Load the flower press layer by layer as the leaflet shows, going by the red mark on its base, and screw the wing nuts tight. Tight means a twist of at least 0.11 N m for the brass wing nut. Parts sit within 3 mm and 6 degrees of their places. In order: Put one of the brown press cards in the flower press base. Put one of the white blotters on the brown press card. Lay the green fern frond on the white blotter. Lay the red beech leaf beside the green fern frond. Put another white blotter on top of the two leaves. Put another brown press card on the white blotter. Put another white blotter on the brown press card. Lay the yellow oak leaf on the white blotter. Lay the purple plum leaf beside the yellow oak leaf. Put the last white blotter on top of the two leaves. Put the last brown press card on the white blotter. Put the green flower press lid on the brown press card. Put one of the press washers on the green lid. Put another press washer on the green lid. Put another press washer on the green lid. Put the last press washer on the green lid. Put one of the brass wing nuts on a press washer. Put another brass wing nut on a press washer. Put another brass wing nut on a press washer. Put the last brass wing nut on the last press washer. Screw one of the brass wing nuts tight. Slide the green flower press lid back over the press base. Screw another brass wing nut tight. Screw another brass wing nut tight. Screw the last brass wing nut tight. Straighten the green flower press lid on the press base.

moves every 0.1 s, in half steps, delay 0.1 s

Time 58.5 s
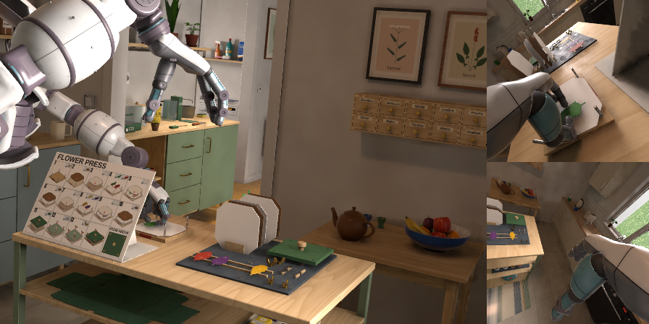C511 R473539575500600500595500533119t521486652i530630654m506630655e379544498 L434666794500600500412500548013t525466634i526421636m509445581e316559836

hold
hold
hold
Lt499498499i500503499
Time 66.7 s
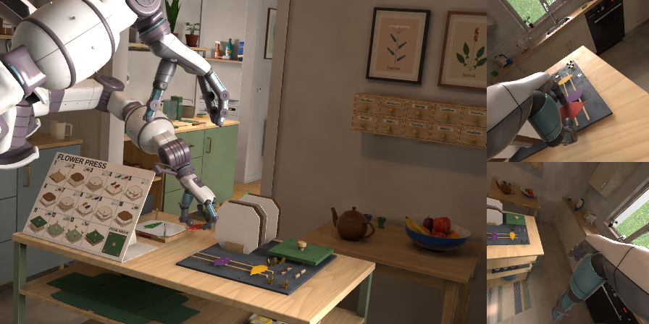C511 R473539575500600500595500533119t521486652i530630654m506630655e379544498 L472643735501600499411501545020t525470633i526414635m509445580e375552827

L425462557501502502500e402474536
L426474566e394484534
L434490576499502502500e392496529
L446500584e393502523
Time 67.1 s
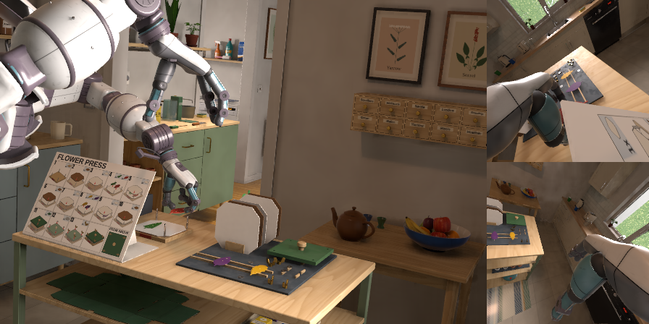C511 R473539575500600500595500533119t521486652i530630654m506630655e379545498 L455636751501600499411501546020t525470633i526414635m509445580e352549834

L458518592501502502500e408510515
L470530593e426510510
L483542593
L494546592499502502500
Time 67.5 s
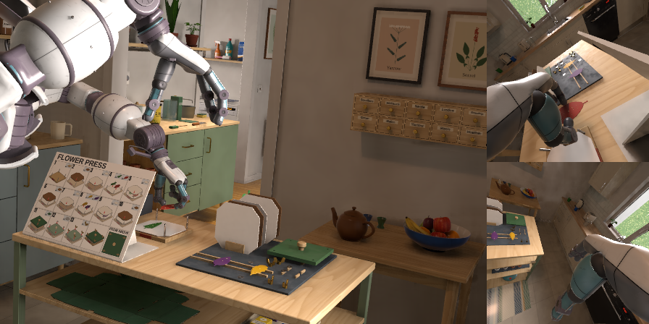C511 R472539575501600500595500533119t521486652i530630654m506630655e379545498 L449643771500600500412501547020t525470633i526414635m509445580e334552836

L497548587
L497554580
L497556566502500501500
L499554548e504506499
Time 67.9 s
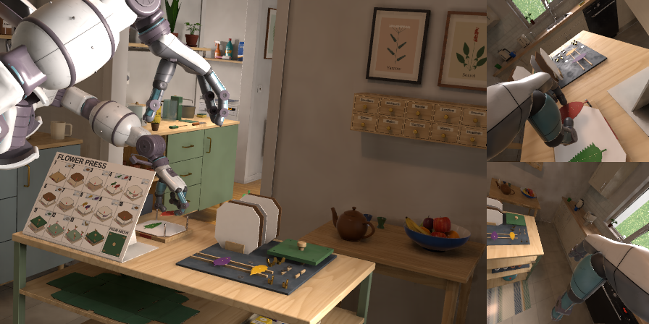C511 R472539575501600500595500533119t521486652i530630654m506630655e379545498 L449655786500600499412500548020t525470633i526414635m509445580e329555836

L499550525
L500544506
L498530499
L500508500
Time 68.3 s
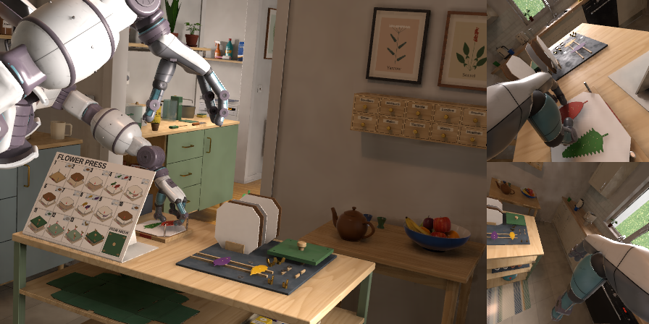C511 R473539575500600500595500533119t521486652i530630654m506630655e379544498 L449663788500600500412500548020t525470633i526414635m509445580e332557836

hold
hold
hold
hold
hold
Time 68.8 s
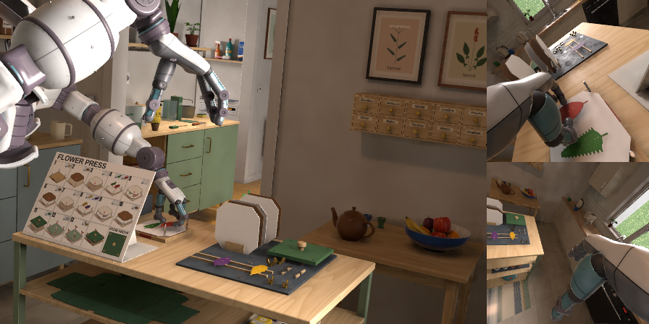C511 R473539575500600500595500533119t521486652i530630654m506630655e379544498 L449663788500600500412500548020t525470633i526414635m509445580e332557836

L500510500500498500500
L499518498500496500500
L499518498498496499500
L500514500
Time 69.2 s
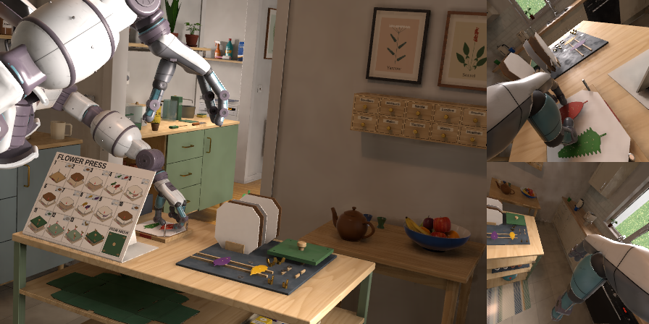C511 R473539575500600500595500533119t521486652i530630654m506630655e379544498 L448666788500600499411500546020t525470633i526414635m509445580e333558836

hold
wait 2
Lt500498500i500502500
Lt500501500i500501500
Li500499500
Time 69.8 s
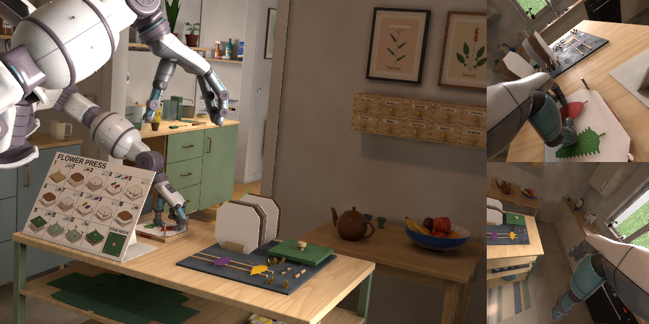C511 R473539575500600500595500533119t521486652i530630654m506630655e379544498 L449666788500600499411501546020t524470634i526415635m509445580e333558836

hold
Lt500501500i500498500
Lt500502500i500498500
Li500498500
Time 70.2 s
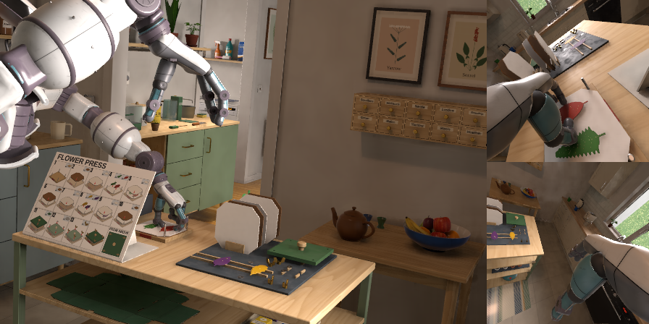C511 R473539575500600500595500533119t521486652i530630654m506630655e379544498 L449666788500600499411501546023t524472633i526413635m509445580e333558836

hold
L500494500
L500484500
L500472500m500501505
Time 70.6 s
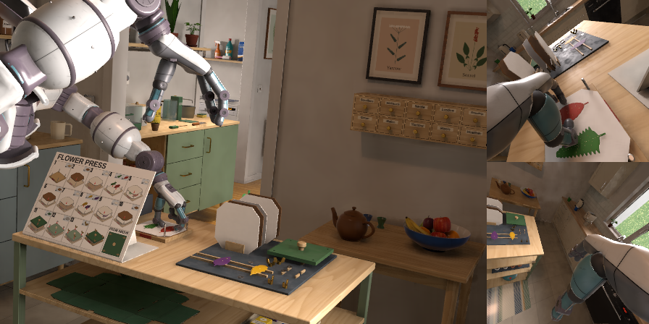C511 R473539575500600500595500533119t521486652i530630654m506630655e379544498 L449664788500600499411501546024t524472633i526412635m509445581e332558836

L500464500i499500500m500500507
L500468500m500500507
Lm500500507
L500498500m500501506
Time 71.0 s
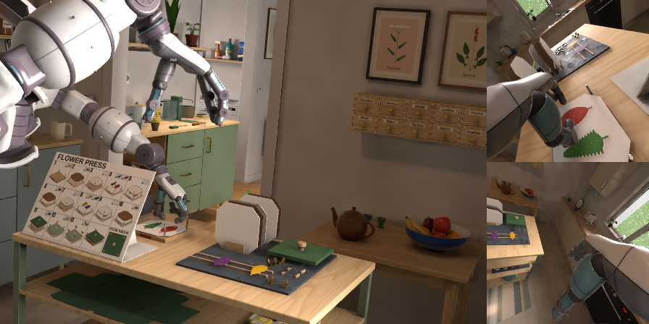C511 R472539575500600500595500533119t521486652i530630654m506630655e379544498 L448659788500600499411501546023t524472633i525412635m509445590e330557836

hold
Lm500500502
hold
hold
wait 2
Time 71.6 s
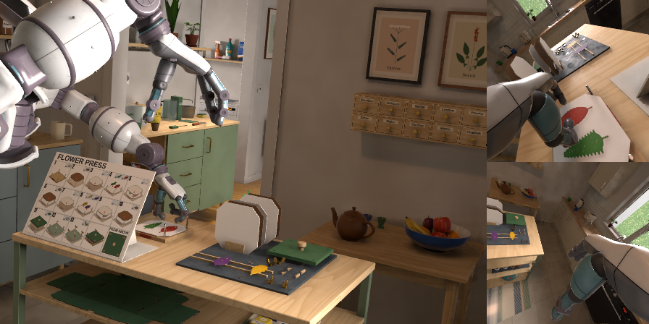C511 R473539575500600500595500533119t521486652i530630654m506630655e379544498 L448659788500600499411501546023t524472633i525412635m509446593e330557836

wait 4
Lt500500501i500499502
Lt500506509i498491511
Lt501518518i497477518
Lt501533518i497470516
Lt500532510i499469506
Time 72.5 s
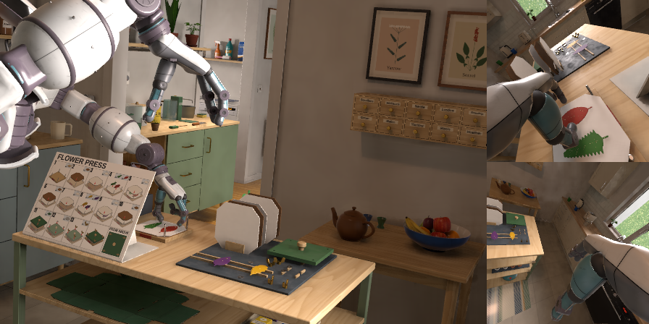C511 R473539575500600500595500533119t521486652i530630654m506630655e379544498 L449659788500600499411501546061t525496653i521384654m509446593e330557836

Lt497524502
Lt496511498
Lt497505499
hold
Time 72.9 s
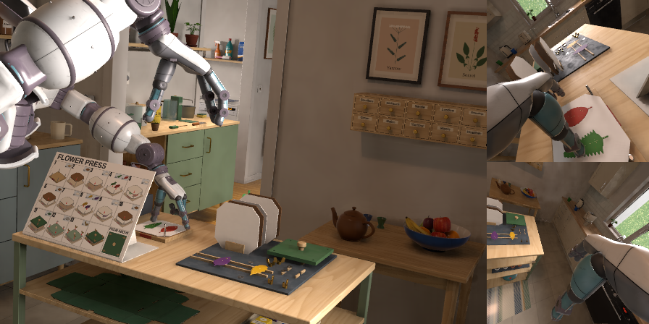C511 R473539575500600500595500533119t521486652i530630654m506630655e379544498 L449659788500600499411501546085t521514652i522370653m509446593e330557836

hold
hold
L519480499500484500500t500494501i500508502e508490500
L538460497501470498500t500491501i500511502e519484499
L545450495501466498500t500488501i500513501
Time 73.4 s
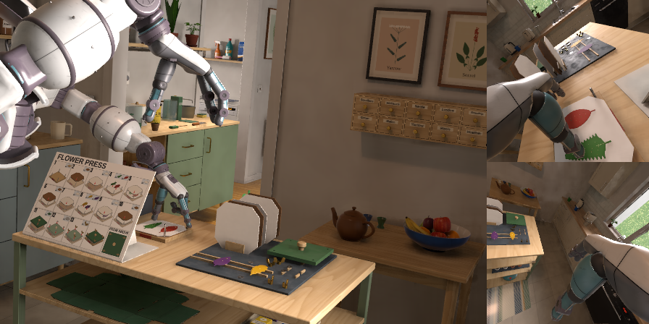C511 R472539575501600500595500533119t521486652i530630654m506630655e379544498 L453655788501600499407501536077t522509653i522377654m509446593e332555836

L545452497501466498500t500489500i500511500
L545452497499464496500t500489500i500511500
L543452496499464496500t500489500i500510500
L543452496501464496500t500489500i500511500
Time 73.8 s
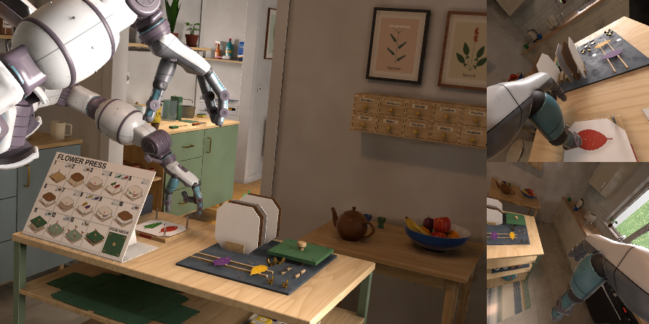C511 R473539575500600500595500533119t521486652i530630654m506630655e379544498 L462644787502600499401503510056t522495653i522391655m509446593e336554836

L545454497501464498500t500489500i500511500
L545454495501466498500t500488500i500511500e541486495
L545454495501466496500t500489500i500511500e546482493
L547454495501466496500t500490500i501511500
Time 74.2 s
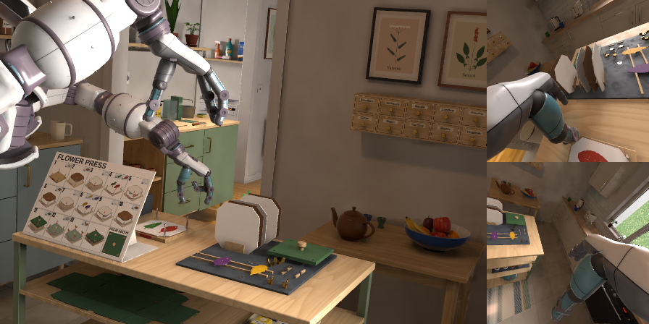C511 R473539575501600500595500533119t521486652i530630654m506630655e379544498 L472634787504600499401504483036t522481653i522405655m509446593e345551835

L547458495502464499500t500491500i501511500
L549460496502464499500t500491500i501511500
L554462495501466496500t500491500i501511500
L554466493503466497500t500491500i501511500e573482480
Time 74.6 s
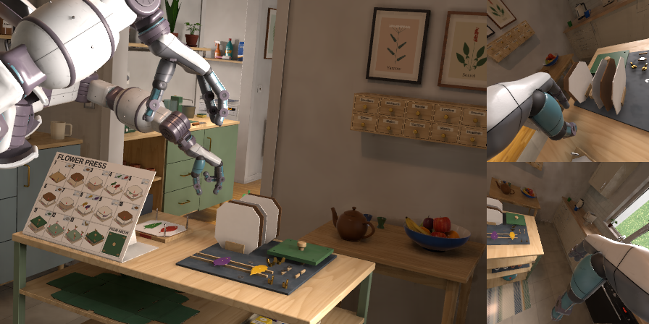C511 R473539575500600500595500533119t521486652i530630654m506630655e379544498 L483625786506600501409506458018t521471653i523418655m509446593e358549832

L556468494502466499500t500490500i501509500e578478475
L556470494502466499500t500490500i500504500e580482469
L558472494502464499500t500499500e581484465
L560480493502464499500t500495498i501508498m500500499e585488460
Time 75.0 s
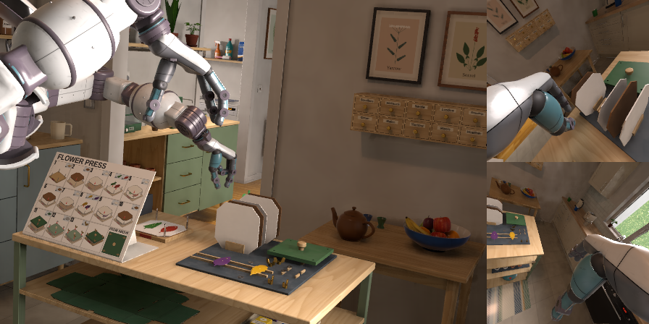C511 R472539575500600500595500533119t521486652i530630654m506630655e379544498 L497618785507600503426507433005t521461653i524426655m509446593e374544827

L562486493502464499500t500499500i500501500m500500501e586492456
L564486494502464499500t500496500i500501500m500500501e585492452
L562494493504466499500m500500501e584498450
L563498491504466499500t500499500e585502446
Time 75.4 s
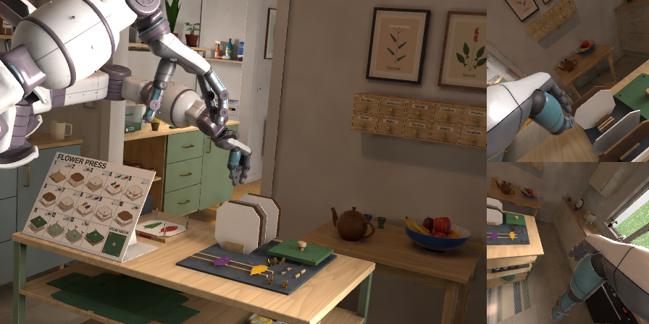C511 R473539575500600500595500533119t521486652i530630654m506630655e379544498 L509616785507600506444509418001t522458653i524428654m509446593e392543817

L563502491502464499500t501491497i502510497m500500497e582504441
L560512493502466499500t500499500i500499500m500500499e579510438
L554522495504468499500t500498500i500501500e570514439
L530540496502480501500t500494499i500504499m500500498
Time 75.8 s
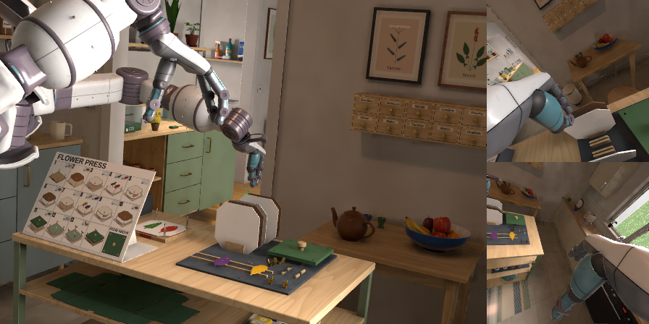C511 R473539575500600500595500533119t521486652i530630654m506630655e379544498 L522618784505599509467510406000t522455652i525430654m509446592e409545805

L511544499502492501500t501486495i502514495m500500496
L501528502t499502501i499496501m500500501
L498512501i499493502
hold
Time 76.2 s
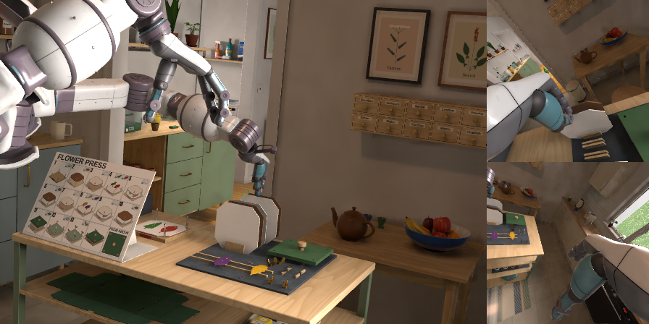C511 R473539575501600500595500533119t521486652i530630654m506630655e379544498 L523624784505599510471511405000t521453652i524430654m509446592e412549803

Lt500503501
hold
hold
hold
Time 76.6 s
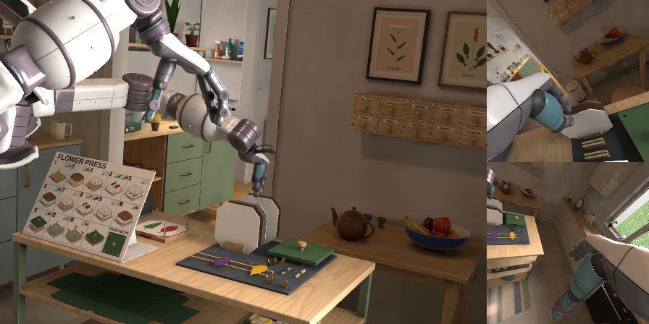C511 R473539575500600500595500533119t521486652i530630654m506630655e379544498 L523624783505599510470511405000t521456653i524428655m509446593e412549803

hold
hold
L500500500
L500504500
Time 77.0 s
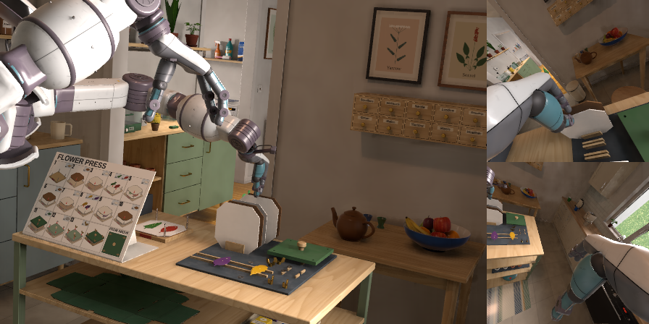C511 R472539575501600500595500533119t521486652i530630654m506630655e379544498 L523624784505599510470511405000t521456653i524428655m509446593e412549803

L503516503498500501500
L505528506496500501500
L503530505496500501500
L499524502
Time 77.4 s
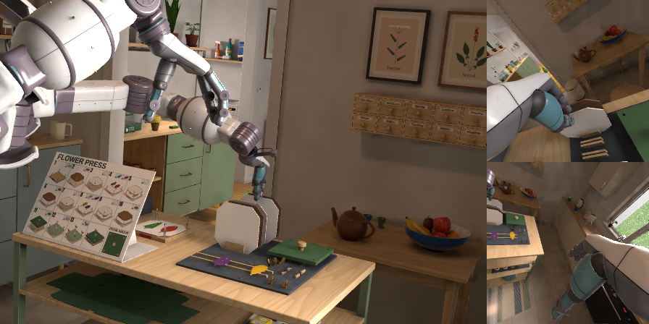C511 R473539575500600500595500533119t521486652i530630654m506630655e379544498 L524629784504600507470508405000t521456653i524428655m509446593e412552803

L500512500
hold
hold
hold
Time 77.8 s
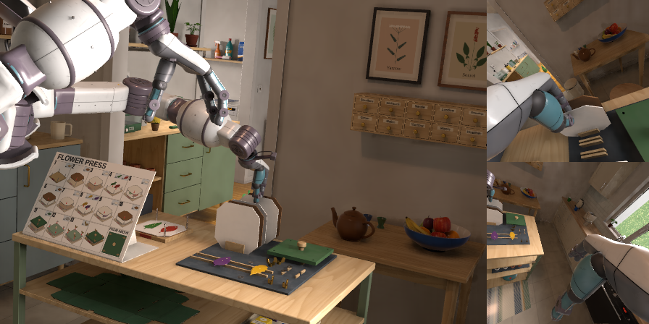C511 R472539575501600500595500533119t521486652i530630654m506630655e379544498 L524630784504600507470508405000t521456653i524428655m509446593e412553802

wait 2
Lt500496500i500502501
Lt500495500i500503500
Lt500494500i500505500
Lt500495500i501506500
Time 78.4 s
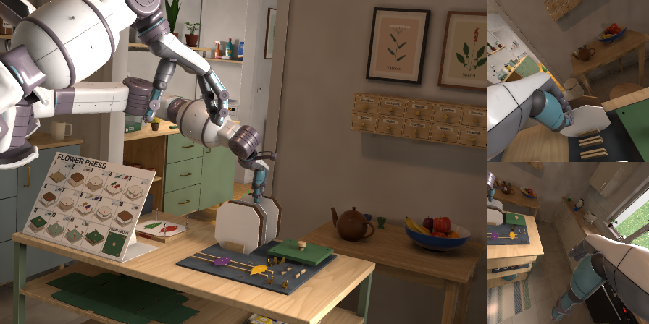C511 R473539575500600500595500533119t521486652i530630654m506630655e379544498 L524630784504600507470508405000t521453653i524430655m509446593e412553803

Lt500498499i500503499
Lt501495498i501506498m500500497
Lt501491496i501508496m500501496
hold
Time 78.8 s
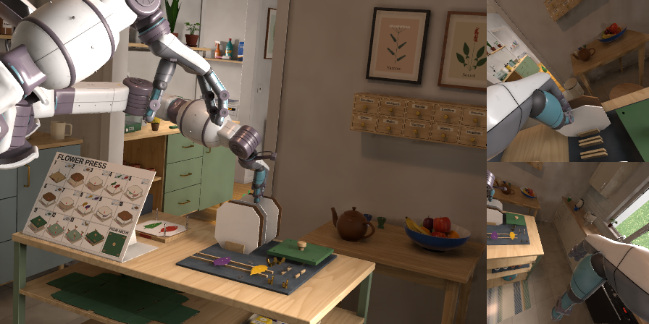C511 R473539575500600500595500533119t521486652i530630654m506630655e379544498 L524630784504600507470508405000t521451653i525433655m509446590e412553803

Li501509497m500500496
L500484500t501492498m500500496e500484500
L500454500m500500496e498470501
L500420500m500500496e495460503
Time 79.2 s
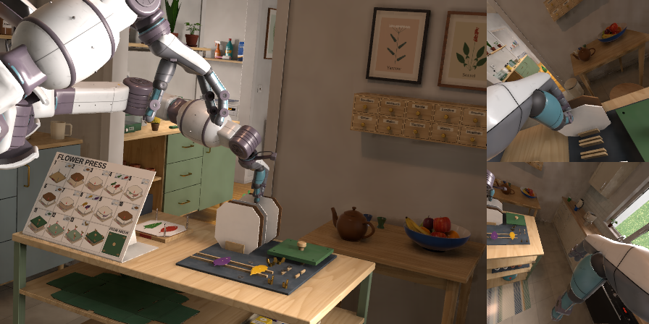C511 R473539575500600500595500533119t521486652i530630654m506630655e379544498 L524628784504600507470508405000t521451653i525433655m509446586e412550803

L498402499e493454502
L498396499m500500496e494450500
L498394499e494450498
L501394498m500499497e495452496
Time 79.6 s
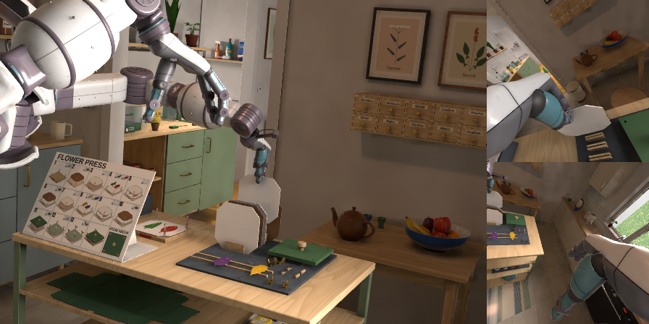C511 R472539575501600500595500533119t521486652i530630654m506630655e379544498 L524607784505600507470508405000t521450653i525433655m509446582e410539803

L500392500e495450494
L483416509494500505500e481462509
L448456527485500508500m500499498e454484536
L421492543478500512500e431504559
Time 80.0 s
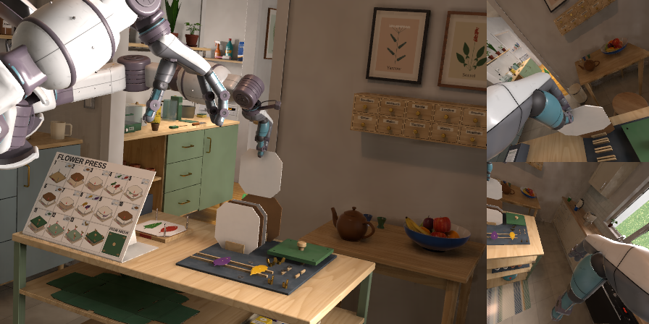C511 R473539574500600500595500533119t521486652i530630654m506630655e379544498 L521587785503600504470505405000t521450653i525433655m509445580e404532806

L409512553473502513500e420514566
L405524553471502514500e416522565
L406524551473502515500e416524559
L407522548473502515500e416522552
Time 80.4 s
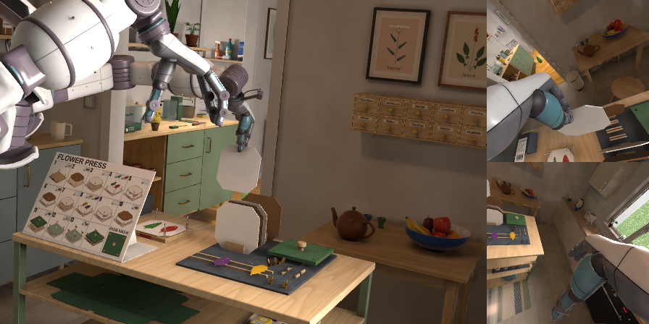C511 R472539575501600500595499533119t521486652i530630654m506630655e379545498 L498590796493598483469482407000t521450653i525433655m509444578e386535820

L407524546472502517500e416524546
L407526548470502516500e419526541
L406524550470502516500e418524536
L404536549472502517500e424528532
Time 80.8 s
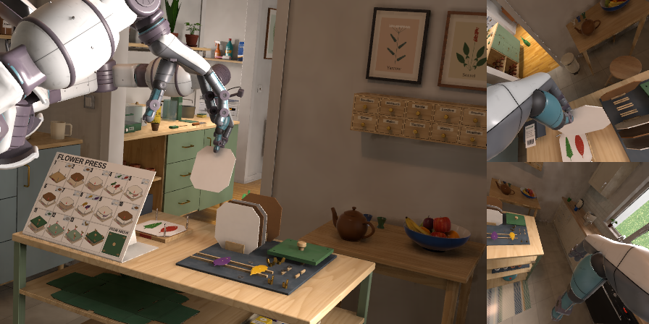C511 R473539575500600500595500533119t521486652i530630654m506630655e379544498 L477595804482591464471460413000t521450653i525433655m509444578e368541829

L408542544472502517500e428528527
L418558532472502517500
L430576519472502517500
L444592506474502517500
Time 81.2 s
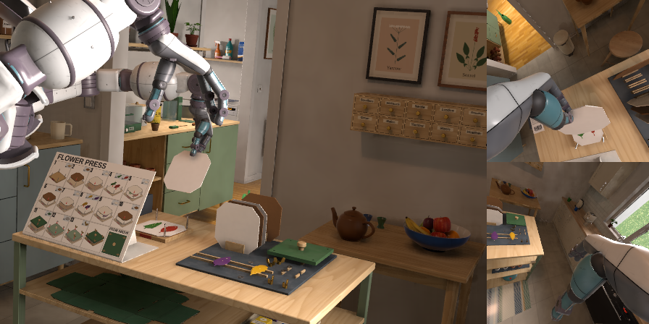C511 R472539575501600500595499533119t521486652i530630654m506630655e379544498 L459606810471579446476440424000t521450653i525433655m509444578e353548833

L457600498474502517500
L467600492474502517500e498534501
L474596488477502516500e509530498
L483586487480502513500e514532496
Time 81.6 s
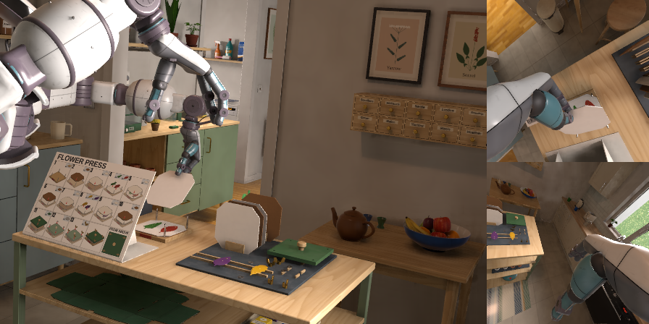C511 R473539575501600500595500533119t521486652i530630654m506630655e379544498 L451627808461564433483424437000t521450653i525433655m509444578e353556834

L487576486482502511500e518530495
L489564486488500507500
L491556487
L494534492500500500500
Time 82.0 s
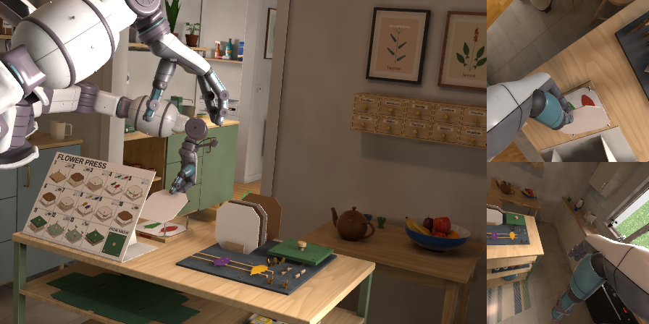C511 R473539575500600500595500533119t521486652i530630654m506630655e379544498 L448640805458554428487417445000t521450653i525433655m509444578e355562833

L497516495
hold
hold
hold
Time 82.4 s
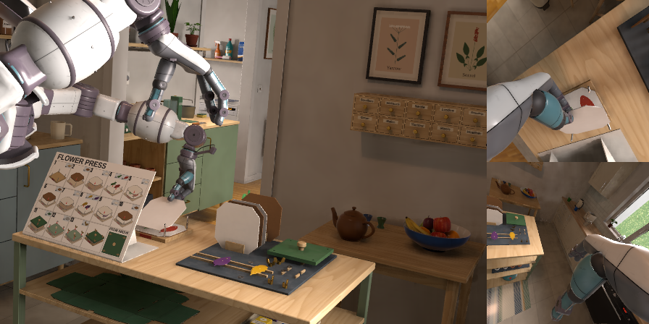C511 R473539575501600500595500533119t521486652i530630654m506630655e379544498 L448643804457555428487418445000t521450653i525433655m509444578e355562833

hold
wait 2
L496508499501498502500
L495516496503496505500
L497520495
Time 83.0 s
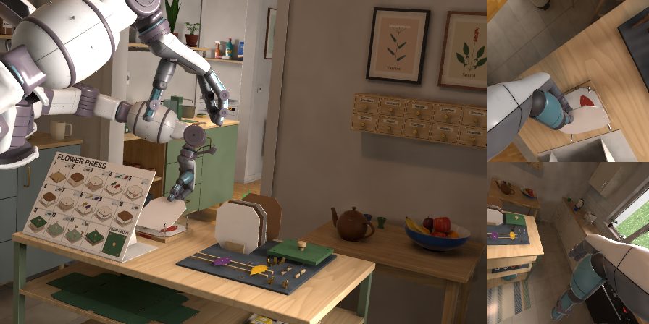C511 R472539575501600500595500533119t521486652i530630654m506630655e379544498 L447644804458555428488418444000t521450653i525433655m509444578e356563833

L499516498
hold
hold
hold
